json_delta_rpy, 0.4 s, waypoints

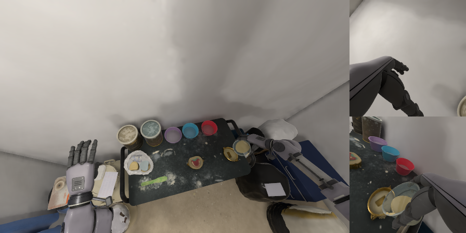R 379 -497 106, -7 16 -98, 92 39 -1, 88, tips 20 1 127, 26 107 122, 5 102 127, -15 93 123, -37 91 108. L 405 291 365, 86 16 -49, -51 20 -84, 96, tips 15 12 123, 26 -105 124, 5 -106 125, -16 -106 122, -40 -102 103. Base. Head -10 58. Camera 228 -12 852, 52 -9 -85, -17 -99 0

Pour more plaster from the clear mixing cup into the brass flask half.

{"right": {"position": {"x": -0.5, "y": 3.3, "z": -2.0}, "rotation": {"roll": -3.6, "pitch": -2.1, "yaw": 0.1}, "grip": 0.77, "thumb": {"thumb_x": 0.1, "thumb_y": 15.1, "thumb_z": 2.0}, "index": {"index_x": -0.9, "index_y": -5.6, "index_z": 1.7}, "middle": {"middle_x": 0.0, "middle_y": -5.2, "middle_z": -0.3}, "ring": {"ring_x": 0.9, "ring_y": -5.9, "ring_z": 0.4}, "little": {"little_x": 0.0, "little_y": 1.6, "little_z": -0.9}}, "left": {"position": {"x": 0.2, "y": -0.1, "z": 0.1}}, "head": {"pan": 0.1, "tilt": 0.0}}
